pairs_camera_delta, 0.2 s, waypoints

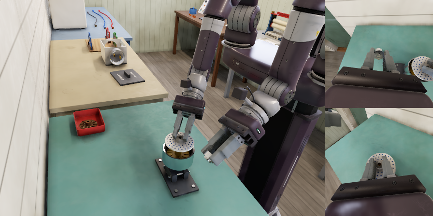R 55 83 734, -30 88 -37, -94 -22 24, 23. L 117 111 569, -72 68 -9, -37 -28 88, 27. Base. Camera 620, 6 -85 -52

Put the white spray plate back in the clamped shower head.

R: position x=+0 y=+4 z=+3 grip=-23 | L: position x=+0 y=+0 z=+0 grip=-26
